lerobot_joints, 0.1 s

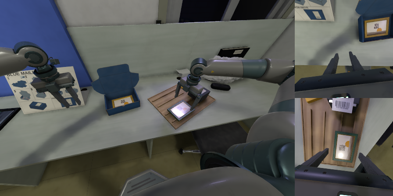R joints 103 74 -111 124 -92 81 -55, 462 -414 113, 1 0 -100, -97 -24 -1, 127. L joints 103 43 -97 106 100 -89 63, 587 225 214, 0 0 -100, 2 -100 0, 44. Torso joints 635. Base. Head -20 46. Camera 130 -30 612, 65 -24 -72, -34 -94 0
{"right_j1.pos": 103.3, "right_j2.pos": 74.4, "right_j3.pos": -110.5, "right_j4.pos": 124.1, "right_j5.pos": -92.0, "right_j6.pos": 81.1, "right_j7.pos": -54.6, "right_grip.pos": 99, "left_j1.pos": 103.0, "left_j2.pos": 43.2, "left_j3.pos": -96.8, "left_j4.pos": 105.8, "left_j5.pos": 99.6, "left_j6.pos": -89.3, "left_j7.pos": 63.0, "left_grip.pos": 35, "t1.pos": 635.4, "forward.pos": 0.0, "left.pos": 0.0, "turn_left.pos": 0.0, "pan.pos": -20.1, "tilt.pos": 45.9}

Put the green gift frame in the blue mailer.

{"right_j1.pos": 103.4, "right_j2.pos": 74.9, "right_j3.pos": -110.7, "right_j4.pos": 123.7, "right_j5.pos": -91.6, "right_j6.pos": 81.7, "right_j7.pos": -55.7, "right_grip.pos": 99, "left_j1.pos": 102.9, "left_j2.pos": 43.1, "left_j3.pos": -96.8, "left_j4.pos": 105.6, "left_j5.pos": 99.6, "left_j6.pos": -89.3, "left_j7.pos": 62.9, "left_grip.pos": 35, "t1.pos": 635.4, "forward.pos": 0.0, "left.pos": -0.1, "turn_left.pos": 0.0, "pan.pos": -20.1, "tilt.pos": 45.8}
